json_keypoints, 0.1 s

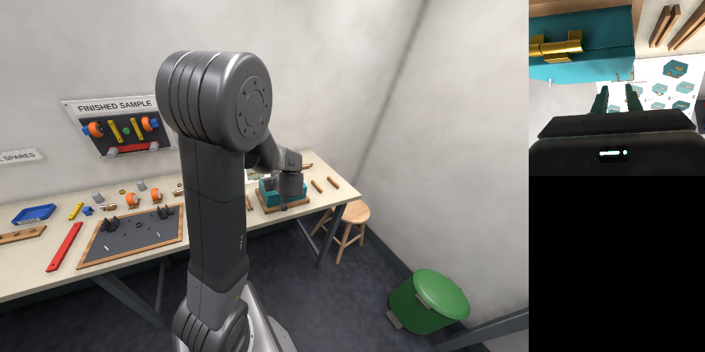R 408 -350 134, 81 -16 -57, 19 98 -1, 30. Base. Camera -94 -43 613, 69 -38 -61, -48 -87 0
{"arm": {"points": [311.5, -330.3, 201.8, 403.5, -374.3, 133.8, 413.1, -325.4, 133.5]}, "base": [0.0, 0.0, 0.000]}

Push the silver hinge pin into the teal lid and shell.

{"arm": {"points": [312.2, -345.3, 216.1, 400.5, -394.0, 146.4, 414.4, -346.1, 148.4]}, "base": [-0.2, 0.0, 0.000]}
